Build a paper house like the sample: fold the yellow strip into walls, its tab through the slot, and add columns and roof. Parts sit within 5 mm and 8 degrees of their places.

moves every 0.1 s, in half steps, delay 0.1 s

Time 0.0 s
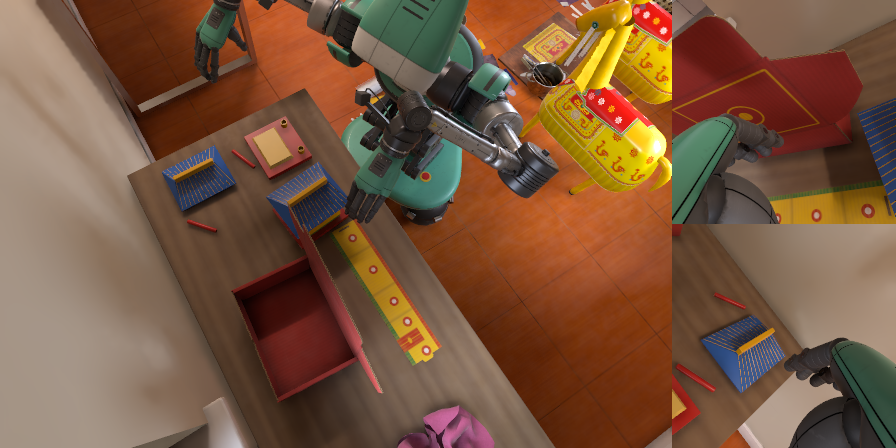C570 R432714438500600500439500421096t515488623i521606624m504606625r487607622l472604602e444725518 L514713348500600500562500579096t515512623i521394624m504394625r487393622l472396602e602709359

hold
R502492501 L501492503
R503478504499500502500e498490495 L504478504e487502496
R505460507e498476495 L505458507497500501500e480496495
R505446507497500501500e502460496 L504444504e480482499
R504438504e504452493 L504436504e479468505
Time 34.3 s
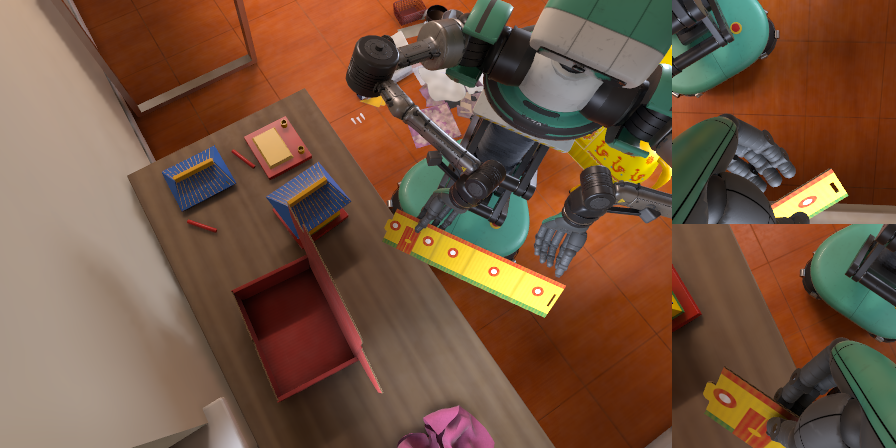C570 R546733336449568448522569569000t515541624i520553626m505551625r488549622l473548610e517681405 L616724309481563425469424443031t515476625i521431625m504430625r488429622l472428609e695684319

L501524498500494504500t500494499
L498528490502494505500t500498500m500502500l500502500
L496532480
L496528473501498503500t500499500i500503500m500503500r500504500l500503500
L494526472t500495500i500505500m500505500r500505500l500505500
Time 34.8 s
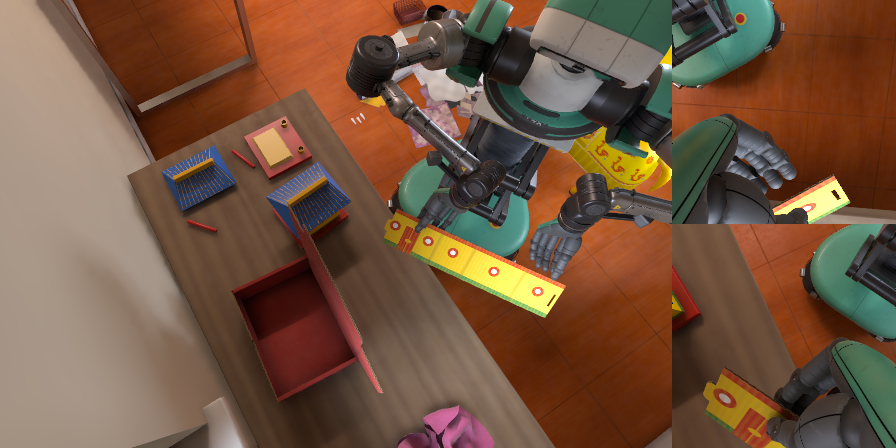C570 R546733336449568448522569569000t515541624i520553626m505551625r488549622l473548610e517681405 L616730306482563425474423442026t515473625i521433625m504432625r488432622l472430609e696688318

L495522475i500505500m500505500
Rm500495498 L496516482t500495498i500502499m500501499
L497508487t500499500i500502500m500502500r500503500l500502500
L498502495t500497500i500504500m500505500r500506500l500506500
Lt499499501i500503501m500504501r500506500
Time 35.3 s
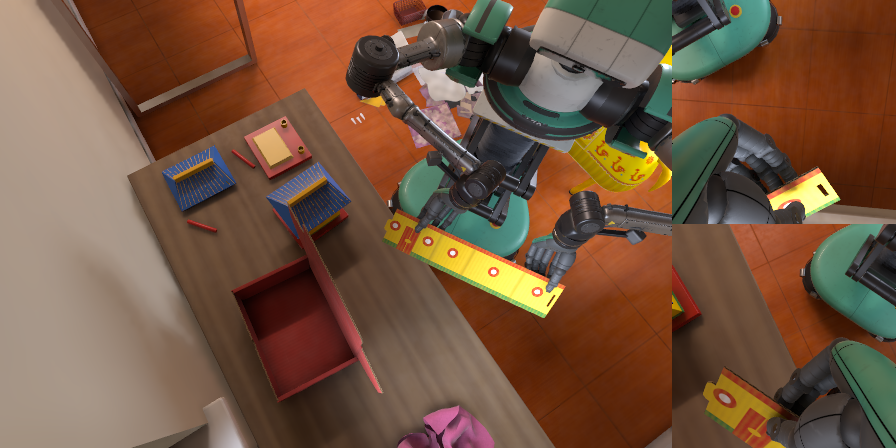C570 R546733336449568448522569569000t515541624i520553626m504551625r488549622l473548610e517681405 L615735301482563425474423442015t515468624i521438625m504437625r488438622l472436609e695690318

Lt500497500i500505500m500505500r500506499l501506500
Lt500496500i500505500m500505500r500506499l501506500
Lt500496500i500506500m500506500r500506500l500506500
Lt500496500i500506500m500506500r500504500
Lt500496500i500505500
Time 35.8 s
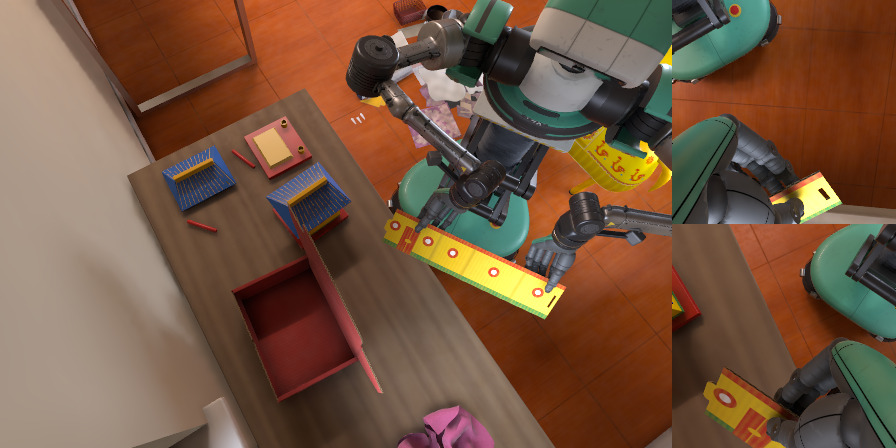C570 R546733336449568448522569569000t515541624i520553626m504551625r488549622l473548610e517681405 L615735301482563425474423442002t515463624i521445626m504446626r487448622l472446609e695690318

Lt500497499i500503499m500501499l500503500
Lt501489496i499506497m500502498r500502499l500504500
Lt502482492i499509495m500504497r501503499
Lt502478491i499508496m500505498
R499500502498502499500 Lt502478491i499511495m501506498l501502499
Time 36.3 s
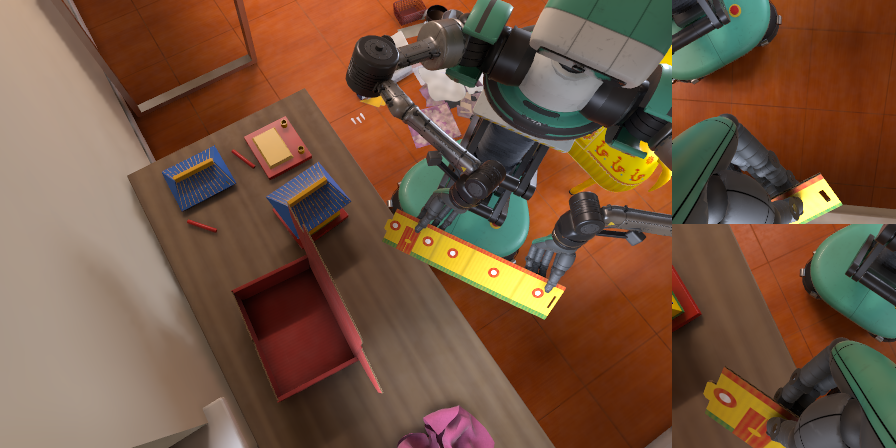C570 R546733336449568448522569569000t515541624i520553626m504551625r488549622l473548610e517681405 L615735301482563425474423442000t515461624i521449626m504449625r488449621l472450610e695690318

R501500503499504497500 L498498499502498501500t502480492r500502499
R504502502498508490500 L497498496504496502500
R505504503496514485500 L496496494507496504500m500506497
R505504503495520479500 L494494490509496504500
R507506504495526475500 L492492489512494508500
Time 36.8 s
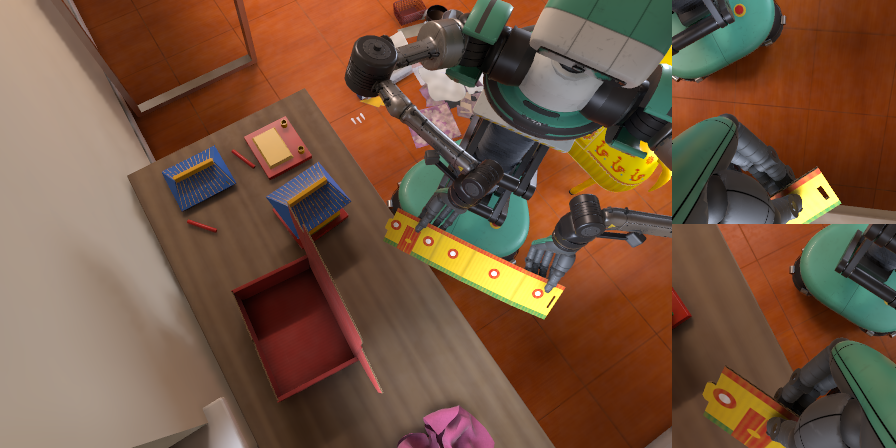C570 R547734336450571450532568566000t515541624i520553626m504551625r488549622l473548610e515682406 L614734300482565426477425439000t516460624i520448626m504449625r488450621l472452609e695690318

R509506504495530470500 L490494488514492507500
R512508504493532470500 L490494488514492507500
R513508504493532470500 L488492487514492507500
R514506503493532470500e486512524 L487492489514490507500e494494499
R514506503493534470500 L486492488514490507500
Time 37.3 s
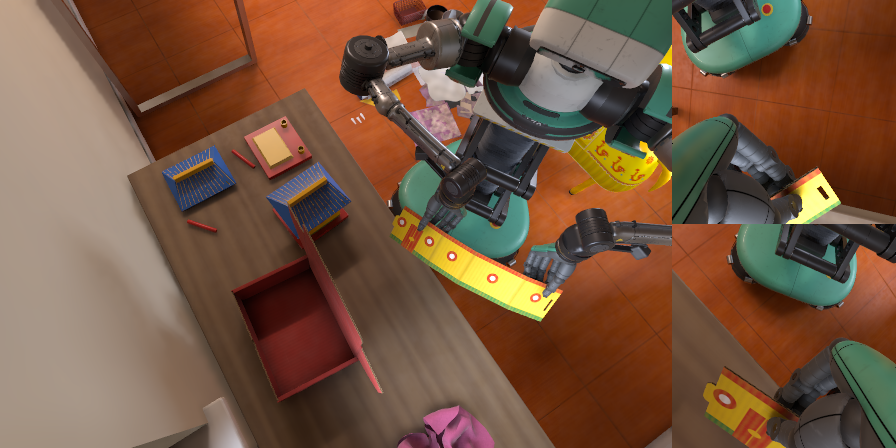C570 R550736337456580458560561552000t515541624i520553626m504551625r488549622l473548610e512686410 L612733298483572433484431430000t516460624i520448626m504449625r488450621l472452609e694690317

R513504500493534470500 L486494488514490507500
R516506499493534470500 L483494489514490507500
R517504497492534471500 L485494490515488505500
R516504499492536471500 L484496492513488504500
R515502496492536471500 L484496492513488506500
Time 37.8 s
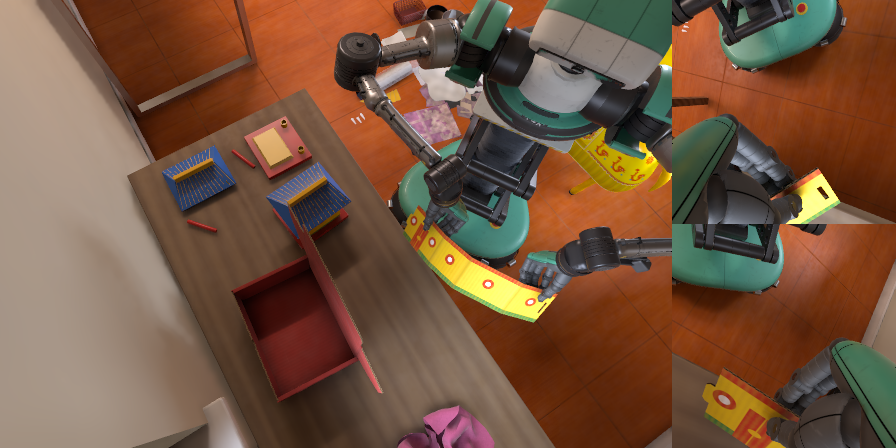C570 R554738337468588465588542524000t515540624i520553626m504551625r488549622l473548610e509691417 L608732295485580442496441419000t515460624i520448626m504449625r488450621l472452609e690690316

R515502496492536471500 L483496494513488506500
R516502495491536473500e493508528 L483496494514488507500
R519502494493538474500 L482498496513488504500
R518500491493538474500 L482498496513486504500
R518502491493538474500 L481500497513486504500
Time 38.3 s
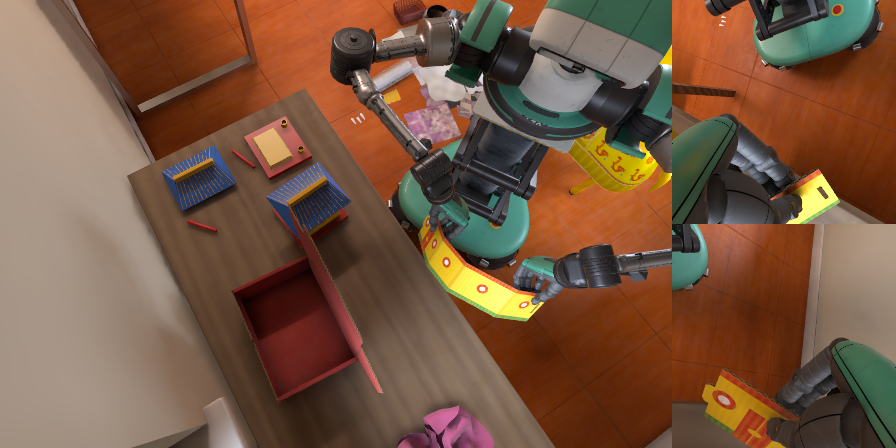C570 R559738336478592468598520492000t515540624i520553626m504551625r488549622l472549610e507694424 L603732294486586450507451413000t515460624i520448626m504449625r488450621l472452609e686691316

R516500490492538476500 L481498497513486504500
R517498488492538476500 L483498498513486504500
R517496488492538476500 L483498498513486504500
R518496487492538476500 L482500500512486504500t501481493r500501500
R516496486494540477500e497498514 L483500503512484504500
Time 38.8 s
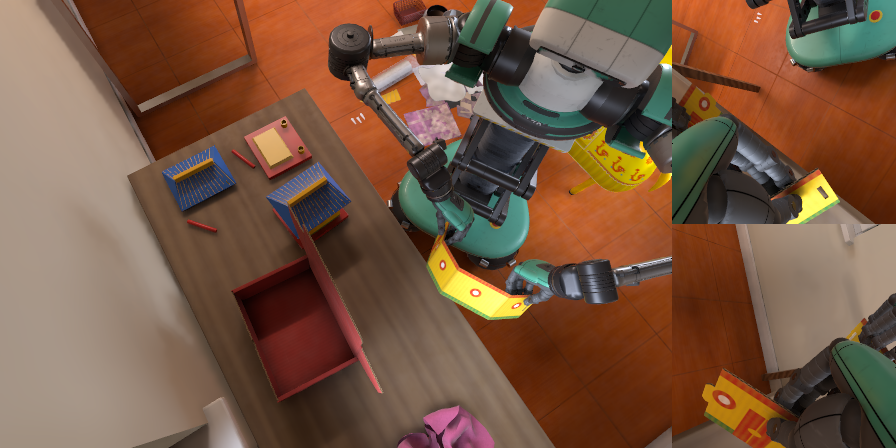C570 R563738333488594468591498460000t515540624i520553626m504551625r488549622l472549610e505697429 L599732293489591459519462410000t515460624i520448626m504449625r488450621l472452609e682692315

R515496483494540477500t498518492i500487494m500496498e499492511 L483500503512484504500
R515496483493540479500e499498506 L484500501513484504500
R515494483493540479500e501500503 L484498501512484504500
R515496483495540479500i498491495l501499499 L485504504512484504500
R514492480493540479500 L484500505512482504500
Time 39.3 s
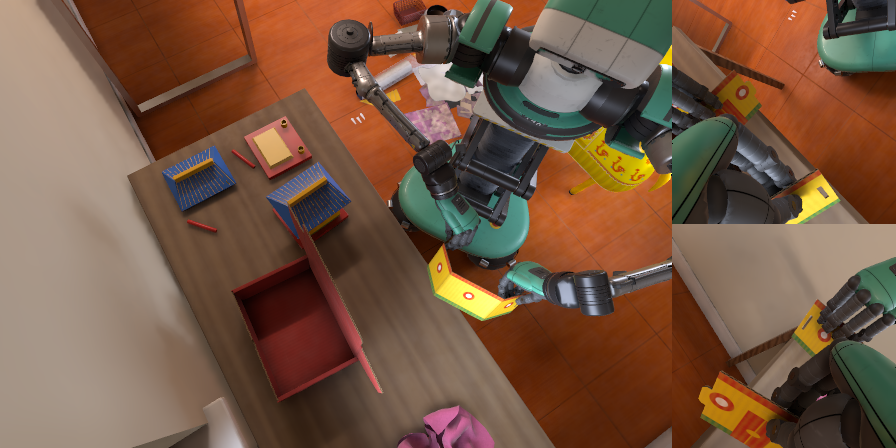C570 R568738329495594467570480432000t515539624i523551625m504551625r488549622l472549610e505696430 L595732294491594468533472410000t515461624i520448626m504449625r487450622l472452609e680693315

R513496479495542479500 L488504505513482502500
R513494478495542479500t499519493i498489496 L487502504513482502500
R512492477495544479500 L487500504512482504500
R512492477495542479500 L488500505512482504500
R510492476496544482500i499487494 L490500506511482501500
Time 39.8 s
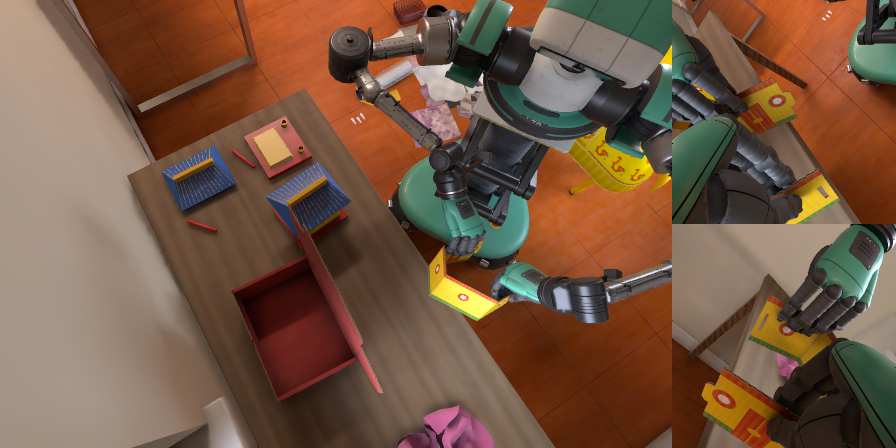C570 R571736323499593464538467414000t515540624i520553625m504551625r488549622l473548609e506699425 L591733296493597477547483413000t515461624i520448626m504449625r487450622l472452609e679695314

R511492474496544482500e511512456 L490502506511480501500
R509492473496544482500e512510453 L490502506511480501500
R506492474495542484500l499500500e515510452 L493502505510480503500
R505492476496542485500e520510447 L493500505510482503500
R506492479496538487500 L495498506511482501500
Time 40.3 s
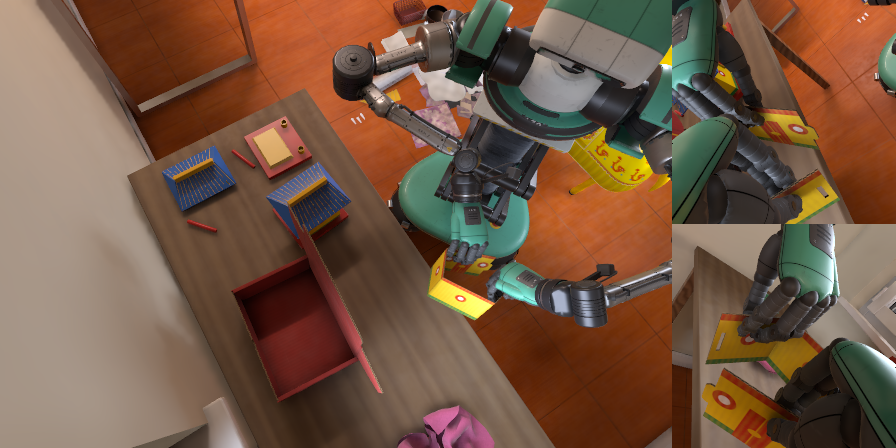C570 R573735317499592461499461408000t514540624i520553625m504551625r488549622l472549609e509702414 L589733297495599485561491421000t515461624i520448626m504449625r487450622l472452609e679696314

R507492481497532487500 L495500506509484500500
R504494487497524492500 L496500503506488501500e504496500
R503496490498516495500 L497500501504492502500
R501498494499510497500
Rl497500500 L499500502500498500500
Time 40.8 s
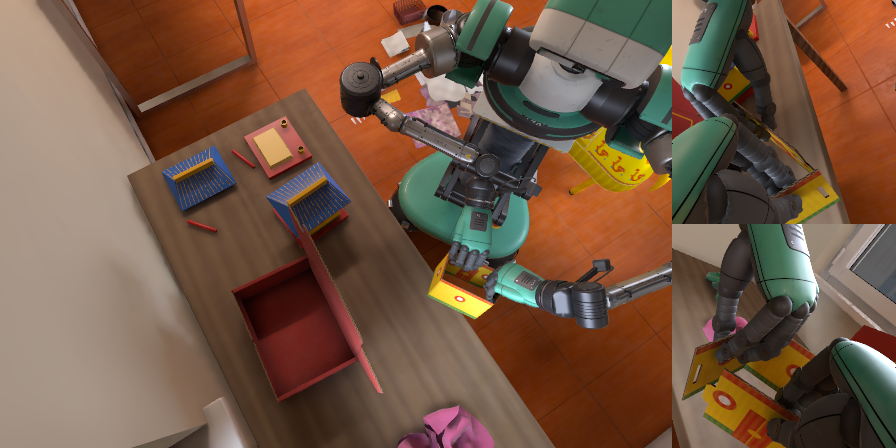C570 R574733313498592460476461411000t514540624i520553625m504551625r488549622l474549609e513704407 L588733298496599491569496427000t515461624i520448626m504449625r487450622l472452609e680696314

hold
hold
Rt500519492l495501500
hold
hold
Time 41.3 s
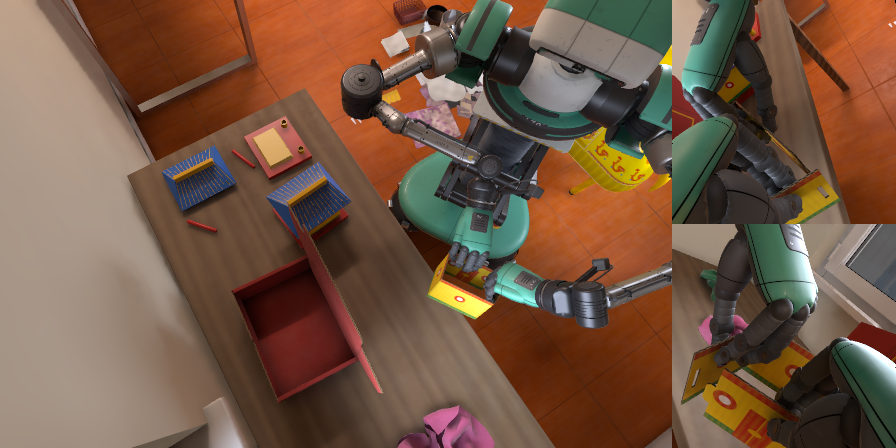C570 R574733313498592460475461411000t514540624i520553625m504551625r488549622l474549609e513704406 L588733299496599490569496428000t515461624i520448626m504449625r487450622l472451609e680696314

L502500501500498500500
hold
L500500500502494501500
R502498501t501519493r501496498l494500501 L499500502502494501500
L499500502501492503500
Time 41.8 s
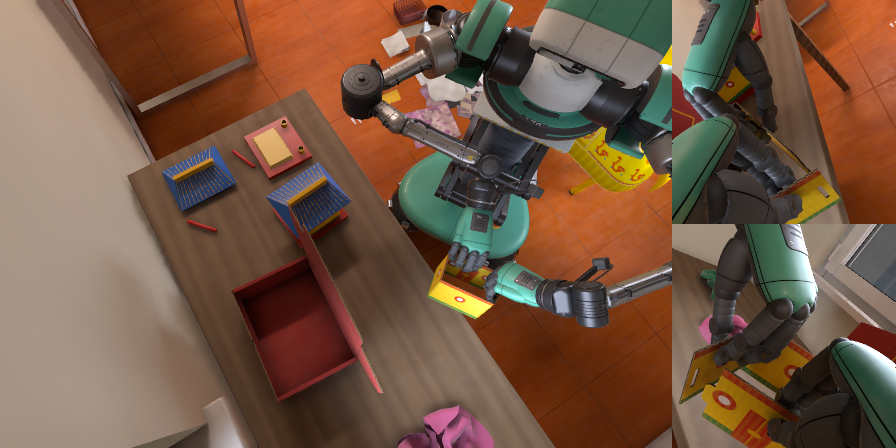C570 R574733313497592460475461411000t514540624i520553625m504551625r488549622l473550609e513704406 L588733299496600491571497429000t515461624i520449626m504449625r487450622l472451609e681696314

R503498499 L499500502501492503500
L500500500501490503500
R503498499499502497500 L500500500502492501500
L499500502502492501500
L499500502502492501500
